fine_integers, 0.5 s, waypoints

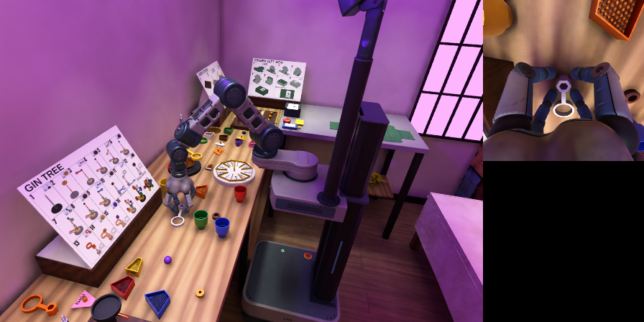R 521 257 22, 0 0 -100, -84 54 0, 45, tips 0 -32 158, 31 0 157, 0 31 157, -32 0 157. Base. Camera 90 1104 802, 18 -84 -51, -97 -24 4
52074,25654,2223,14995,-27595,46,4483,0,-3236,15779,3137,0,15725,0,3148,15733,-3153,0,15730,0,0,0

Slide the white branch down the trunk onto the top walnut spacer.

52063,25653,1958,14863,-27683,19,2076,0,-1934,15737,2004,0,15742,0,1876,15759,-2013,0,15747,0,2,-12
